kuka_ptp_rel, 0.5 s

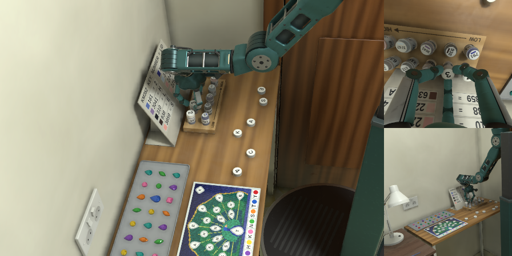R joints -20 28 59 -37 -103 -69, 497 83 68, 0 -1 -100, 7 100 -1, 22, tips 0 -19 152, 17 10 152, -17 10 152. Torso joints 778. Base. Camera -205 1067 1258, 40 -55 -74, -86 -51 -9

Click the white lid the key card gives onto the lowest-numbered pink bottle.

PTP_REL {A1 0.05, A2 1.95, A3 -7.80, A4 0.64, A5 4.57, A6 3.42}
GRIP(17.2)
SET_thumb({thumb_x 0.0, thumb_y 19.2, thumb_z -14.2})
SET_index({index_x -22.1, index_y -13.6, index_z -21.6})
SET_middle({middle_x 22.0, middle_y -13.0, middle_z -20.1})
